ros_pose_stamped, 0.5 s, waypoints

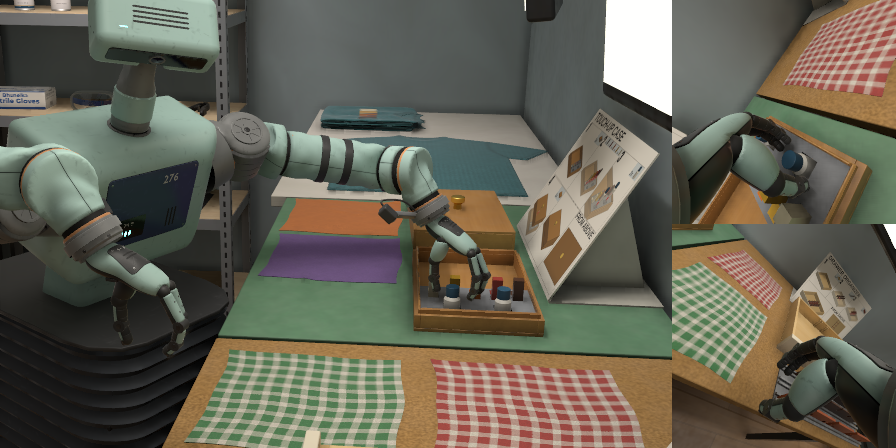R 485 -300 142, 0 0 -100, 96 30 0, 44, tips 13 11 104, 20 67 105, 5 68 105. L 585 236 58, -1 -3 -100, -98 -21 1, 45, tips 12 -10 105, 20 -68 105, 6 -68 105. Base. Camera 1157 -868 553, -56 77 -30, 81 59 1
right_pose: {position: {x: 0.4855, y: -0.2999, z: 0.1424}, orientation: {x: 0.593, y: 0.805, z: 0.000, w: 0.000}}
right_gripper: {position: 0.0437}
right_thumb: {thumb_x: 0.0127, thumb_y: 0.0113, thumb_z: 0.1042}
right_index: {index_x: 0.0198, index_y: 0.0672, index_z: 0.1051}
right_middle: {middle_x: 0.0052, middle_y: 0.0679, middle_z: 0.1050}
left_pose: {position: {x: 0.5853, y: 0.2362, z: 0.0585}, orientation: {x: 0.776, y: -0.630, z: 0.007, w: 0.014}}
left_gripper: {position: 0.0447}
left_thumb: {thumb_x: 0.0123, thumb_y: -0.0105, thumb_z: 0.1046}
left_index: {index_x: 0.0201, index_y: -0.0679, index_z: 0.1054}
left_middle: {middle_x: 0.0058, middle_y: -0.0677, middle_z: 0.1050}
base: {forward: 0.0000, left: 0.0000, turn_left: 0.000}

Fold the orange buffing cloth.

right_pose: {position: {x: 0.4854, y: -0.2999, z: 0.1424}, orientation: {x: 0.593, y: 0.805, z: 0.001, w: 0.000}}
right_gripper: {position: 0.0440}
right_thumb: {thumb_x: 0.0128, thumb_y: 0.0110, thumb_z: 0.1042}
right_index: {index_x: 0.0198, index_y: 0.0674, index_z: 0.1051}
right_middle: {middle_x: 0.0052, middle_y: 0.0676, middle_z: 0.1054}
left_pose: {position: {x: 0.5857, y: 0.2364, z: 0.1106}, orientation: {x: 0.776, y: -0.630, z: 0.007, w: 0.014}}
left_gripper: {position: 0.0443}
left_thumb: {thumb_x: 0.0123, thumb_y: -0.0113, thumb_z: 0.1045}
left_index: {index_x: 0.0201, index_y: -0.0680, index_z: 0.1054}
left_middle: {middle_x: 0.0057, middle_y: -0.0677, middle_z: 0.1050}
base: {forward: 0.0000, left: -0.0001, turn_left: 0.000}
